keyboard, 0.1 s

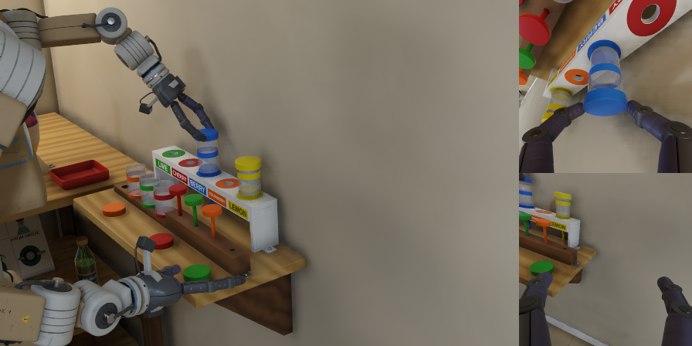R -121 628 1145, 63 21 75, 78 -16 -61, 126, tips 0 -74 146, 0 74 147. L -147 535 1644, 62 78 -12, 19 0 98, 49, tips 0 33 146, 0 -32 146. Base. Camera 741, -2 36 93, 100 4 0

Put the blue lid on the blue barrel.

L> w1 x15
